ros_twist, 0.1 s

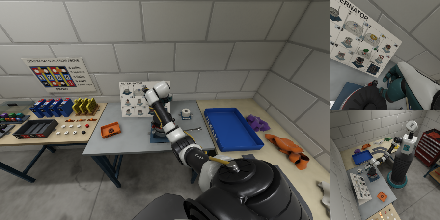R 569 -424 217, 0 0 -100, 68 -73 0, 9, tips 15 30 124, 15 63 126, 6 44 69, -10 41 62, -21 39 57. Base. Head -37 41. Camera 61 -54 733, 60 -45 -66, -60 -80 0

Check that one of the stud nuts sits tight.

twist: {linear: {x: -0.094, y: -0.006, z: 0.029}, angular: {x: -0.01, y: -0.01, z: 0.65}}
gripper: {position: 0.009}
thumb: {thumb_x: 0.000, thumb_y: 0.000, thumb_z: 0.000}
index: {index_x: 0.000, index_y: 0.000, index_z: 0.000}
middle: {middle_x: -0.005, middle_y: 0.002, middle_z: 0.012}
ring: {ring_x: 0.001, ring_y: 0.003, ring_z: 0.012}
little: {little_x: -0.004, little_y: -0.003, little_z: 0.014}
cmd_vel: {linear: {x: 0.000, y: 0.000}, angular: {z: 0.00}}
head: {pan: 0.00, tilt: 0.00}
